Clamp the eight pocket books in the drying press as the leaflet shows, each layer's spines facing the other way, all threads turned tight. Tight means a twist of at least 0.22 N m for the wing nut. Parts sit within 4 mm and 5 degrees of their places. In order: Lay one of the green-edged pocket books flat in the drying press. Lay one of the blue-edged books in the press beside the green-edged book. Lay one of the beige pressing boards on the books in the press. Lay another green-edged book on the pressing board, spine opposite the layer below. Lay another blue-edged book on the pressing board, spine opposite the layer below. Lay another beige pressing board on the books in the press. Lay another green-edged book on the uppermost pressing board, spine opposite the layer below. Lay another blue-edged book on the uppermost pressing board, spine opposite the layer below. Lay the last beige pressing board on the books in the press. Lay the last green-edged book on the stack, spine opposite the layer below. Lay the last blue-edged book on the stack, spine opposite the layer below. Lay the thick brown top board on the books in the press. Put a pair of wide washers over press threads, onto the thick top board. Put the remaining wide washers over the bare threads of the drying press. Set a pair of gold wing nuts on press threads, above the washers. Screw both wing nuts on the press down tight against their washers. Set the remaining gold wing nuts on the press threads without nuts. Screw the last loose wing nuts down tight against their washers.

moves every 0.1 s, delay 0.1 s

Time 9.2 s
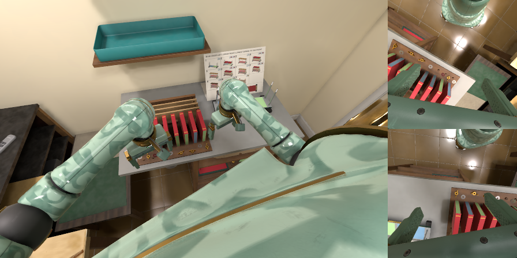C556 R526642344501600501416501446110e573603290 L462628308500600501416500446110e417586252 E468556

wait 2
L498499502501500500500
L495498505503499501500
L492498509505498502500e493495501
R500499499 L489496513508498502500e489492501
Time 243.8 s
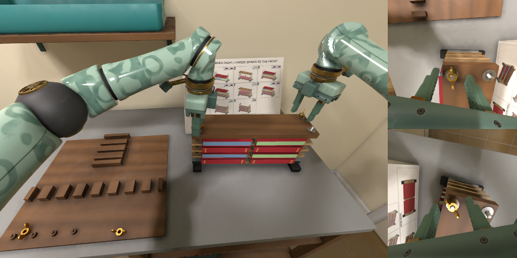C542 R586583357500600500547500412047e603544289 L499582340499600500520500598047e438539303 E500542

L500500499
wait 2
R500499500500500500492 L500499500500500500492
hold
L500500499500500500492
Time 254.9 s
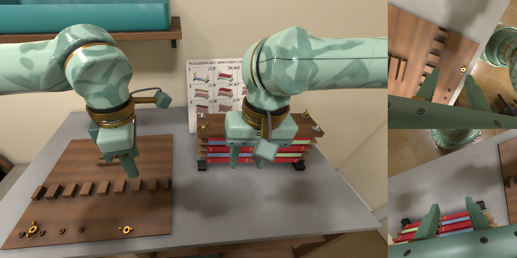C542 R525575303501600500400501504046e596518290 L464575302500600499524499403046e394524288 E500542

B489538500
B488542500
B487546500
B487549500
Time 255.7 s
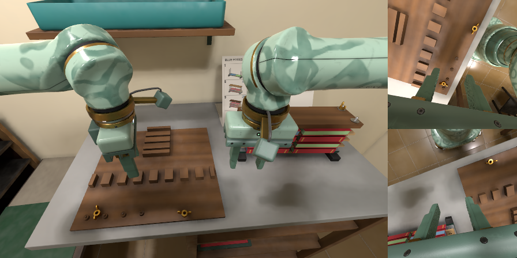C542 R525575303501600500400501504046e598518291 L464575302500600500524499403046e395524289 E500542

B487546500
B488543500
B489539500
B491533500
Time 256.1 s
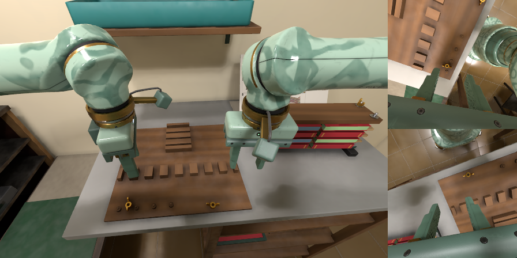C542 R525575303501600500400501504046e597518291 L464575302500600500524499403046e395524289 E500542

B493527500
B494521500
B496514500
B498507500
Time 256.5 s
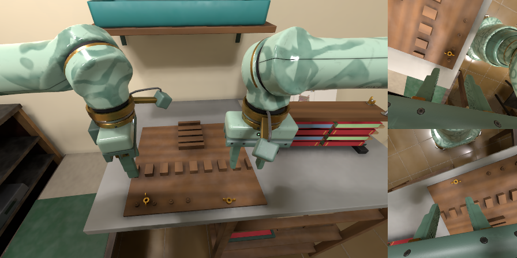C542 R525575303501600500400501504046e596518290 L464575302501600500524499403046e393524288 E500542

hold
hold
hold
hold
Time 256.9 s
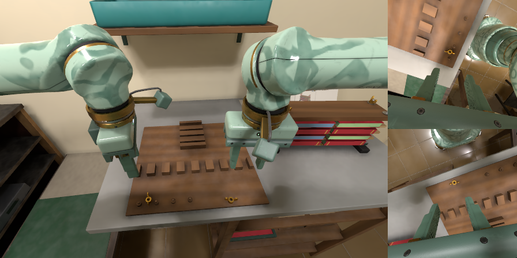C542 R525575303501600500400501504046e595518290 L464575302500600500524499403046e392524288 E500542

R499508500 L499508500
R500520500 L500520500
R499537501 L500538501
R498551502 L499551503
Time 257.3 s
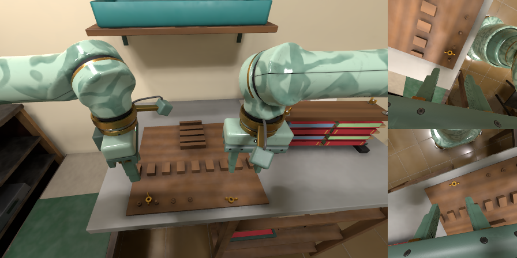C542 R525581303501600500400501504046e595521291 L464581303500600500524500403046e392526289 E500542

R498558502500500501500 L499558503
R498555502e501543504 L499555502
R499542501501500501500 L499542501501500500500
R499527501 L500526500
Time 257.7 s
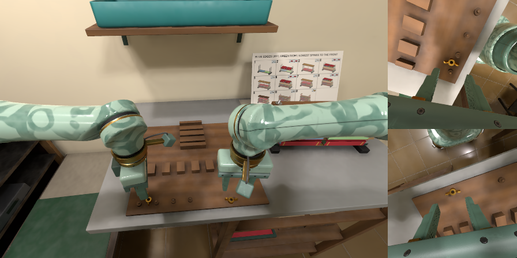C542 R524605304501600499400501504046e594537294 L463605304500600499524499403046e393539290 E500542

R499513500 L500512500
hold
L500500500
hold
hold
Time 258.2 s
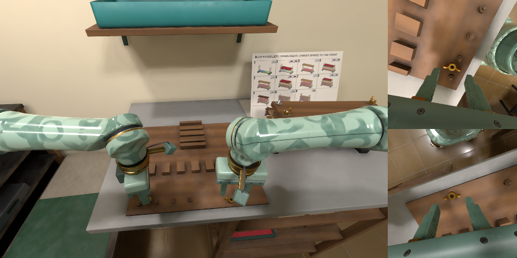C542 R524610305500600500400500504046e594543294 L463610304500600500524500403046e393543290 E500542

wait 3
L500500500
hold
hold
L500499500
R500501499 L500500500
R500504500 L500503500
R500508500 L500508499500501501500
R501513500 L499513499
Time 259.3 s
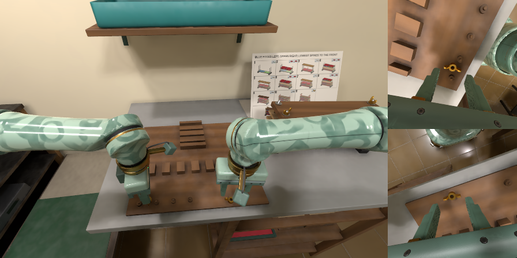C542 R524611305500600500400500504046e594544294 L463610305500600500524500403046e393544290 E500542

R501517499 L499517499
R501518499 L499518499500501500500
R500514500 L500514499
R500510500 L500510499
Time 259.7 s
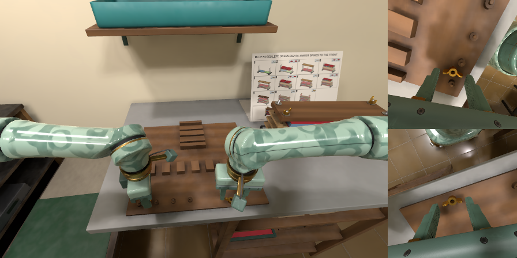C542 R524618305500600500400500504046e594548294 L463617305499600500523500403046e394547290 E500542

R500505499 L500505499
R500502499 L500502499
R500500500
hold
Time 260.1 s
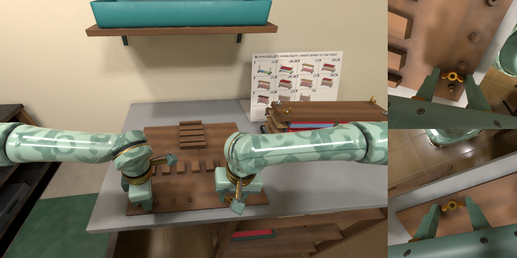C542 R524621305500600500400500504046e593550294 L463620304499600500522500403046e394549290 E500542

hold
R500499500500500500460 L500499500500500500460
R500499500500500500460 L500499500500500500460
R500499499500500500460 L500500500500500500462
R500500499500500500490
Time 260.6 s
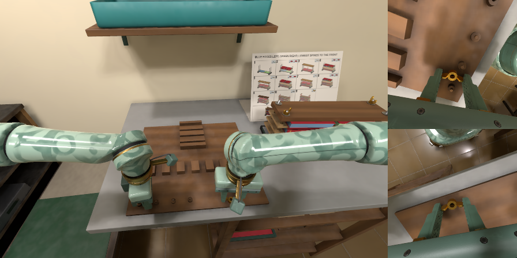C542 R524621305500600500400500504037e593550294 L463620304499600500522500403037e394549290 E500542

R500498500500500500490 L500497499
R500494500500500500490 L500492499
R501486500500499500500 L500483502500496500500
R502479501500497500500 L502474505500490500500
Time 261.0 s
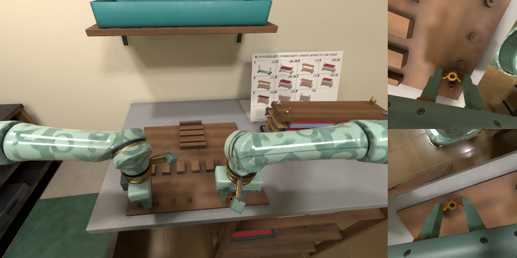C542 R524619305500600500400500504037e593549294 L463618304500600500523500403037e394548290 E500542

R504473506500489500500 L505470511500479500500
R508471512500479500500 L507470519500465501500
R513472518500471500500 L509472525500455501500
R517472522500465500500 L510473528501450501500
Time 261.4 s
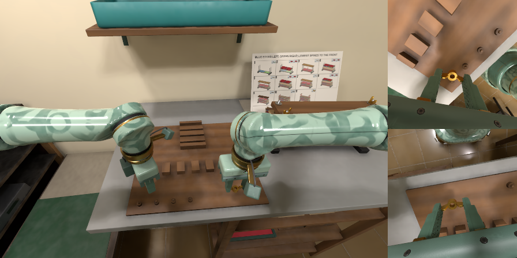C542 R527607309500600501402500481037e596543293 L465605311500600499559500420037e395544292 E500542

R518472523500461500500e510496494 L510473528501449501500
R519471523500460499500e508497495 L510472528501449501500
R521472522500460499500 L510473528501449501500
R522472522500460500500 L511473528501448501500
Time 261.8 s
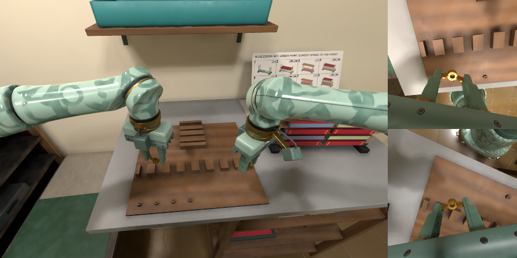C542 R535595318500600500428500431037e601540290 L469593323500600499599500483037e401541295 E500542

R524472521500460500500 L511473528501448501500
R525472520501460499500 L510473528501448501500
R525471520501460500500 L510473528501448501500
R526471520500460500500 L510473528501448501500
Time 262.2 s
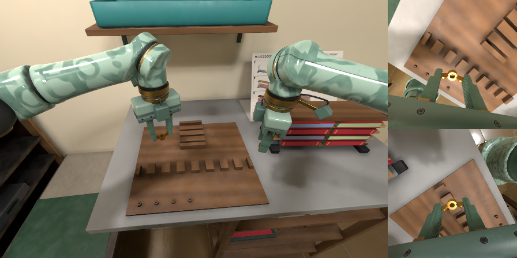C542 R547581329499600500487500401037e605538287 L474580337500600499575501566037e413536300 E500542

R527472518500461499500 L510473528501449501500
R527473516501462499500 L510474527501451501500
R523477514501468500500 L508477522502458501500
R516485509500478500500 L505485514501472500500
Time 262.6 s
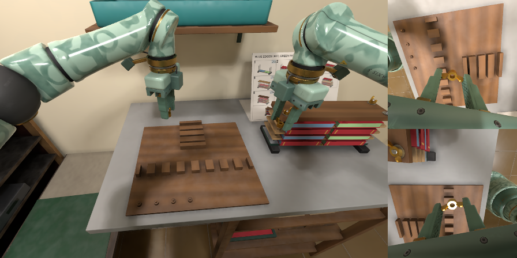C542 R557571335500600500536500407037e606536286 L478570347500600499520501598037e423532302 E500542

R509491505500487499500 L502492509501484500500
L501497503
L500499500501499500500
hold
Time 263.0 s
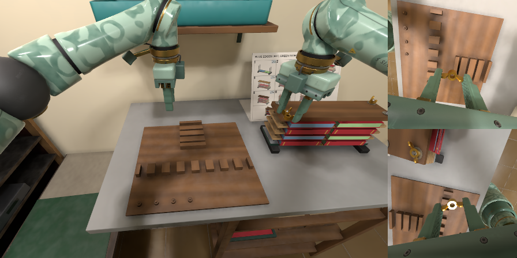C542 R560568337500600500551500414037e606535286 L479567350500600500500500600037e428529302 E500542

R500499499
B500498500
B502492500
R501500499 L501499499 B504483500
